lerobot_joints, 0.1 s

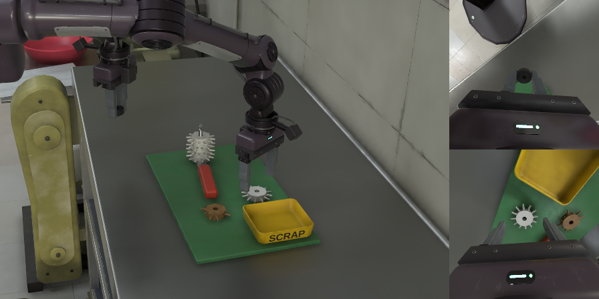R joints 93 18 -127 60 -59 20 11, 601 -184 58, -1 1 -100, -81 -58 0, 80. L joints 102 22 -111 124 -71 0 150, 331 54 136, 0 0 -100, 64 77 0, 30. Torso joints 745. Base. Camera 154 -1512 872, 24 85 -47, 97 -25 3
{"right_j1.pos": 93.1, "right_j2.pos": 17.6, "right_j3.pos": -126.7, "right_j4.pos": 59.8, "right_j5.pos": -59.2, "right_j6.pos": 20.0, "right_j7.pos": 11.0, "right_grip.pos": 73, "left_j1.pos": 101.8, "left_j2.pos": 22.2, "left_j3.pos": -111.0, "left_j4.pos": 123.6, "left_j5.pos": -70.5, "left_j6.pos": 0.1, "left_j7.pos": 149.5, "left_grip.pos": 27, "t1.pos": 745.3, "forward.pos": 0.0, "left.pos": 0.0, "turn_left.pos": 0.0}

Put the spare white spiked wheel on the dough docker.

{"right_j1.pos": 89.2, "right_j2.pos": 17.3, "right_j3.pos": -123.9, "right_j4.pos": 56.8, "right_j5.pos": -59.8, "right_j6.pos": 17.6, "right_j7.pos": 8.2, "right_grip.pos": 73, "left_j1.pos": 101.8, "left_j2.pos": 22.2, "left_j3.pos": -110.9, "left_j4.pos": 123.6, "left_j5.pos": -70.5, "left_j6.pos": 0.1, "left_j7.pos": 149.5, "left_grip.pos": 0, "t1.pos": 744.9, "forward.pos": 0.0, "left.pos": -0.1, "turn_left.pos": 0.0}
